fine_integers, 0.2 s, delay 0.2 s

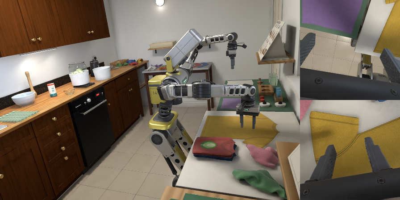R 495 -195 901, 0 0 -100, -98 20 0, 49. L 401 343 1134, 0 0 -100, 0 -100 0, 110. Base. Camera 479 -1436 1501, -39 87 -31, 92 36 -14
49455,-19496,90121,19906,-24296,-71,4899,40102,34251,113431,31416,2,5,11000,0,0,0

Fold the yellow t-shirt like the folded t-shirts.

50312,-20938,88613,17891,-25843,71,4499,40097,34252,113432,31417,2,4,11000,-22,-6,3
